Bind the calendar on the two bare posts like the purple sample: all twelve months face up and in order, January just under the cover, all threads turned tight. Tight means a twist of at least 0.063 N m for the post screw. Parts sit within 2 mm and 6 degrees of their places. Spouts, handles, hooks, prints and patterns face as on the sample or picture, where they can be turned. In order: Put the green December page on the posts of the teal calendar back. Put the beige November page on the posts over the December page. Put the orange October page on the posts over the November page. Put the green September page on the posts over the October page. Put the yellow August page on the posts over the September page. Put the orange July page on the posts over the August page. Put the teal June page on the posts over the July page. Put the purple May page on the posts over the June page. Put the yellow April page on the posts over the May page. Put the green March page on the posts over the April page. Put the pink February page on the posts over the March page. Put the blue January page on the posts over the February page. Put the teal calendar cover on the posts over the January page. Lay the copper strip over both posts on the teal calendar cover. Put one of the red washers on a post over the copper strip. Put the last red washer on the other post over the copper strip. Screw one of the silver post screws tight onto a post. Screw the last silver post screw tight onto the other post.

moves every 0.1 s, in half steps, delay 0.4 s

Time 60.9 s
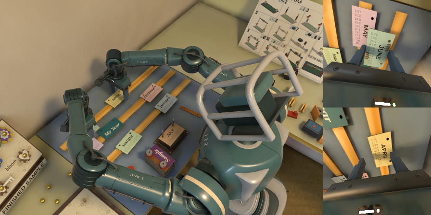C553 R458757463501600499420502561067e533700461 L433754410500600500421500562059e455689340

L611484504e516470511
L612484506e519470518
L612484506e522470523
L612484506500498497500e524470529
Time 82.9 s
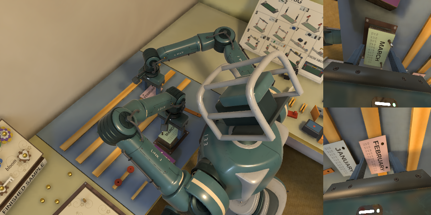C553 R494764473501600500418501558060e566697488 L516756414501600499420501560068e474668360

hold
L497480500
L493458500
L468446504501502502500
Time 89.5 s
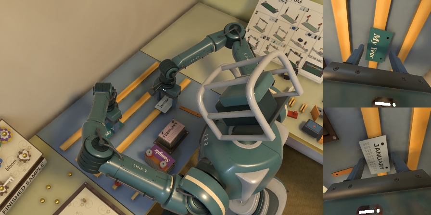C553 R511764458501600501418500557070e576694491 L453759422500600499424501565068e458686350

hold
R500500500502500499497
hold
hold
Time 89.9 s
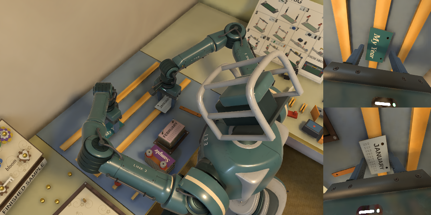C553 R511764458500600500418500557060e576694491 L453759422500600499424501565068e458686350

hold
R500476500
R501452494500502500500
R502430473e502462489
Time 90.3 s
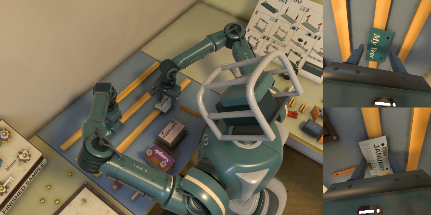C553 R511764458501600501418500557057e576694491 L453759422500600499424501565068e458686350

R506422451499502498500e494454482
R509432426
R510454407500502500500 L500500500
R512472396
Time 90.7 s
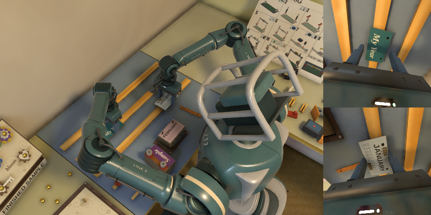C553 R512757457501600501419500558057e577692491 L453759422500600499424501565068e458686350

R512484393
R512494396497502500500e450470460
R512500403
R510512427
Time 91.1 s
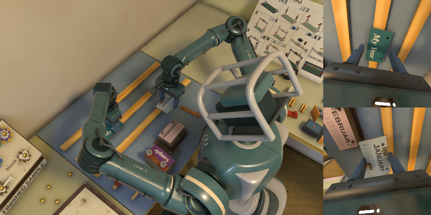C553 R513744440501600501419500559057e573683486 L453759422500600499424501565068e458686349

R506524455
R501524482
R499518496
R501514502
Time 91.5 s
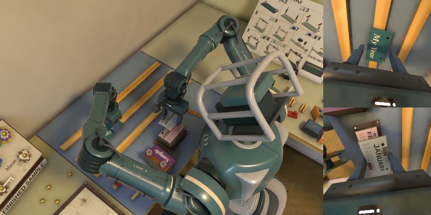C553 R516743419501600500420501560057e562676478 L453759422500600499424501565068e458686350

R501514502
hold
hold
hold
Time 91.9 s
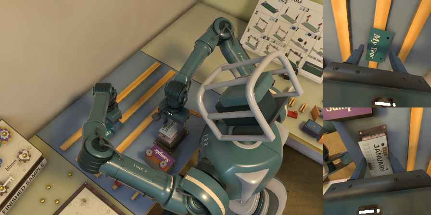C553 R517748415501600500420501560057e557677475 L453759422500600499424501565068e458686350

R499514498 L501520502
R499526498 L500538503
R500522500 L500530503
L500510500
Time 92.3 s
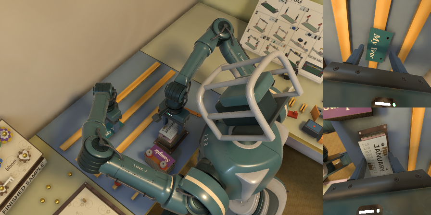C553 R517749415501600500420501560057e557678475 L453759422500600499424501565068e458686349

hold
hold
R500500500500500500507 L500500500500500500491
hold
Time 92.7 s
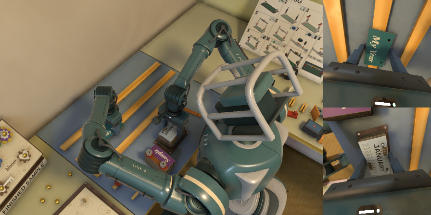C553 R516753415501600500420501560057e556679475 L453765422500600499424501565068e458689351

hold
L500500500500500500497
hold
hold
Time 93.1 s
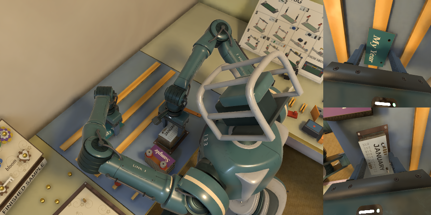C553 R517753415501600500420501560064e556680475 L453765422500600499424501565061e458689350

hold
hold
hold
R501476502500512500500
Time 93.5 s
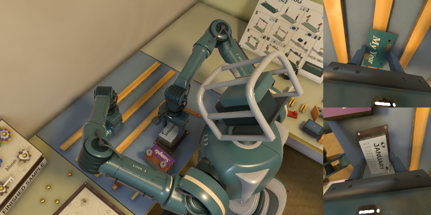C553 R517753415501600500420501560064e556679475 L453765422500600499424501565058e458689350

R504454509500526500500 L502496499
R518444534500548500500 L509478498
R533448560500568500500 L522458499
R546472581500578500500 L554450495500498500500
R551498592500578500500e604500539 L584450489500496500500
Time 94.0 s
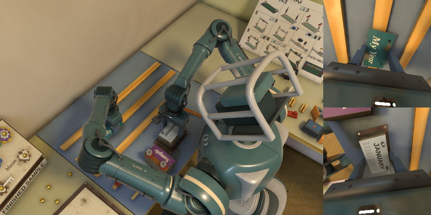C553 R517751415501600500422501562064e557679475 L453765422500600499424501565058e458689350

R552510596500578500500 L600458487500496500500
R552510596502580499500 L606464485
R551514594502578499500 L609470485499498498500e524460505
R549518588503574500500 L609472485499496498500e528458511
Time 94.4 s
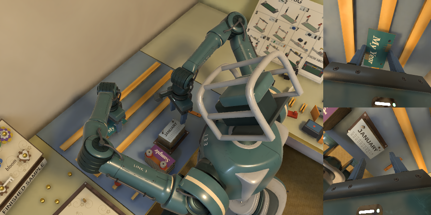C553 R523741426501600499458501591064e572674481 L459757421500600499424501565058e459685349

R540522570503560500500 L610472487e529462516
R525520546500542500500 L609474485502498499500e532464519
R511512524500522500500 L606482485502496499500e535466524
R504504509502508499500 L602492486e534472529
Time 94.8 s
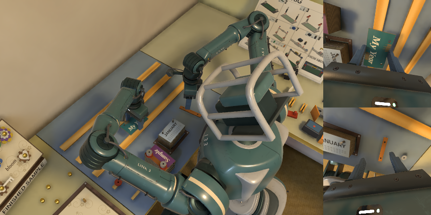C553 R534744447500600499516501599064e596679488 L481749418500600499423500563058e463676348

L576510491499498498500e526486531
L541528494e514500525
L516530498
L503520500
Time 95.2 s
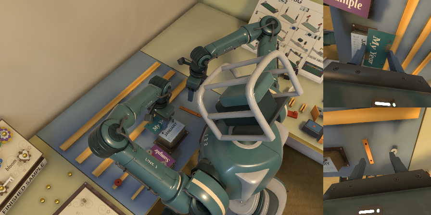C553 R540747457500600498547501588064e608685490 L505744415500600500421500561058e470667352

R499500498 L498514501
L498514501
hold
L500502500
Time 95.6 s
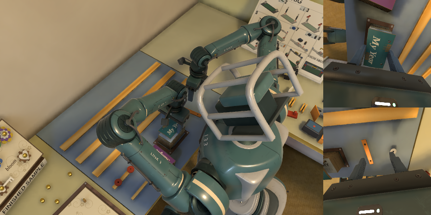C553 R541748458500600499548501588064e607685490 L516748414500600499420500560058e474666357

hold
hold
L500510500
L500518500
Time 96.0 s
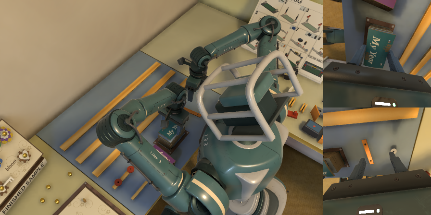C553 R540748457500600499548500588064e607684490 L516750414500600499420501560058e474667358

L500514500
hold
hold
R500500500500500500464 L500500500500500500507
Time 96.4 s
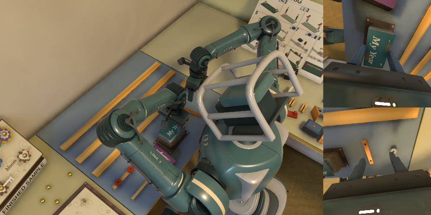C553 R540748457500600499548500588064e607684490 L516751414500600500420500560058e474667359

hold
hold
hold
hold
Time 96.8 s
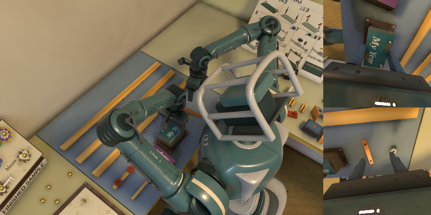C553 R540748457500600499548500588064e607684490 L516753414500600499420501560058e473668359

hold
L498488497
L492466493
R498506494 L476454475
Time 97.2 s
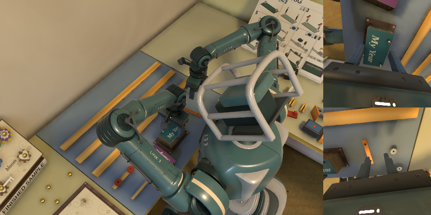C553 R540748457500600499548500588032e607684490 L516753414501600499420501560065e473668359

R495518484 L450458447
R493534470 L431472429e465498396
R491548462 L423486421e466508388
R492550463 L420496417e469522386
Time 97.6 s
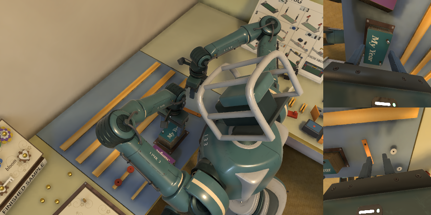C553 R540748457500600499548500588028e607684490 L515749413500600499420501560065e473667357

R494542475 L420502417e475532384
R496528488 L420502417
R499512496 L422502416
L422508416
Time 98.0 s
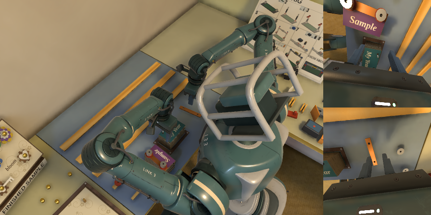C553 R539754452501600500548500588028e601684491 L502743399501600500420501560065e466667337

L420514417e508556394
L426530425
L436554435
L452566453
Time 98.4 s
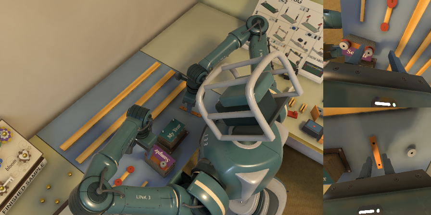C553 R538761448501600499548500588028e596685491 L485743382501600500420501560065e462676311

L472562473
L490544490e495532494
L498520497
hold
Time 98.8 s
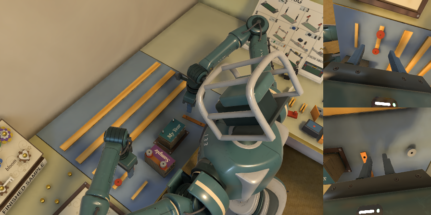C553 R538761448500600499548500588028e596685491 L470750366501600500420501561065e464689291

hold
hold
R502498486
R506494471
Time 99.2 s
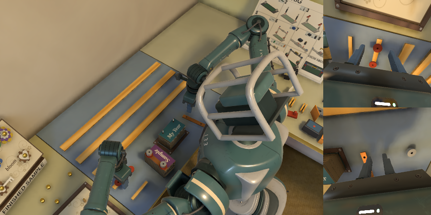C553 R538761449500600499548500588028e596685491 L467759362501600500420501561065e464696287

R509490456
R512492446498502501500e472474486
R509502456
R507512472
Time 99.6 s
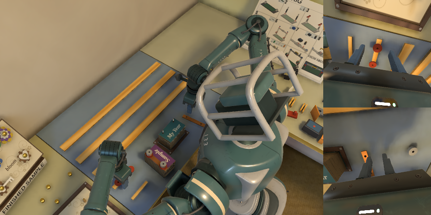C553 R539760446501600500548500588028e595684491 L467759362501600500420501561065e464696287

R505510486
hold
R500500500500502500500
hold
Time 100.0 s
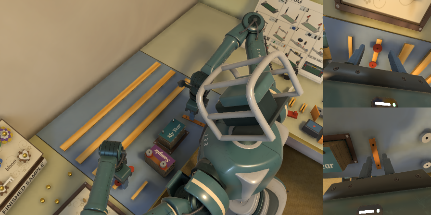C553 R540760437500600499549500587028e590680489 L466759362501600500420501561065e464696287

hold
R500522500
R500540500
R500532500
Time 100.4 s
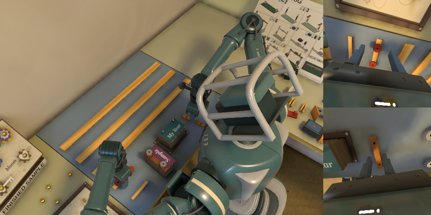C553 R541761436500600499550501587028e588680488 L467759362501600500420501561065e464696287

hold
hold
hold
R500502500500502500485
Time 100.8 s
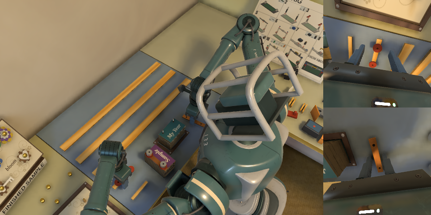C553 R541766436500600499550500587028e586682489 L466759362501600500420501561065e464696287

hold
hold
hold
hold
R500502500500500500496
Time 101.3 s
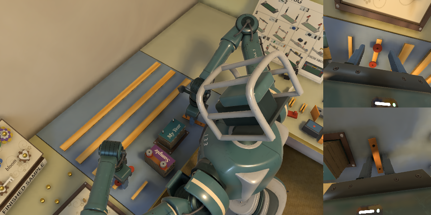C553 R541766436500600500550500587023e585682489 L467759362501600500420501561065e464696287

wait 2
R500480500500488500500
R499458498500474500500
R491432494500452500500 L500500500
R480416490500430500500
R463416478500418500500e483468480
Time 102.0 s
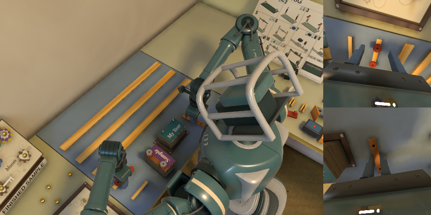C553 R541766436501600500549500587016e585682489 L467759362501600500420501561065e464696287

R446430465502416499500
R431450455502412499500
R422472449499414498500
R418490447499416498500
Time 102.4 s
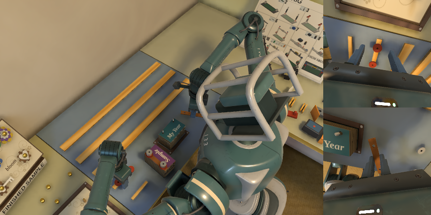C553 R538750434500600499510501599016e588679488 L466759362501600500420501561065e464696288

R422500449500422500500e411510462
R446514465500444503500
R471524482500466503500
R490524493498484501500
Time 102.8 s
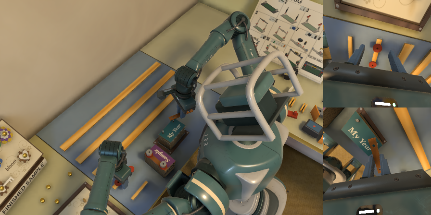C553 R523741425501600500448501586016e573675482 L466759362501600500420501561065e464696288

R496518498500494500500
R500514500
R501514502
hold
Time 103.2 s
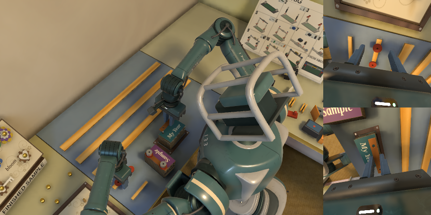C553 R513744418501600500421501561016e558678476 L466759362501600500420501561065e464697288

hold
hold
R500510500 L500508503500500500475
R499520498 L501516504
